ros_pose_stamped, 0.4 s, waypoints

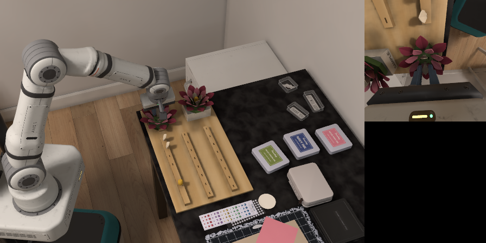R 437 311 59, -10 28 -95, -92 -39 -2, 16. Base. Camera 642 -741 1258, -7 64 -76, 100 9 -2
pose: {position: {x: 0.4369, y: 0.3112, z: 0.0587}, orientation: {x: -0.827, y: 0.542, z: 0.119, w: 0.092}}
gripper: {position: 0.0161}
base: {forward: 0.0000, left: 0.0000, turn_left: 0.000}

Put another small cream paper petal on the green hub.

pose: {position: {x: 0.4369, y: 0.3112, z: 0.0540}, orientation: {x: -0.827, y: 0.542, z: 0.119, w: 0.092}}
gripper: {position: 0.0133}
base: {forward: -0.0002, left: 0.0001, turn_left: 0.000}
